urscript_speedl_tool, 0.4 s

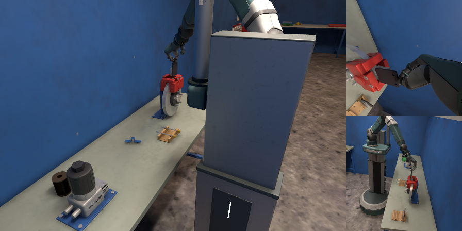R 4 298 1291, 24 81 54, -92 2 39, 0, tips 15 41 124, 21 55 125, 5 54 125. Base. Camera 671, -1 46 89, 100 1 0

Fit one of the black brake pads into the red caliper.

speedl(in_tool([0.017, 0.000, 0.023, 0.00, 0.00, 0.01]), a=5)
rq_move(255)
set_thumb([0.000, 0.000, 0.000])
set_index([0.000, 0.000, 0.000])
set_middle([0.000, 0.000, 0.000])
set_base([0.000, 0.000, 0.000])
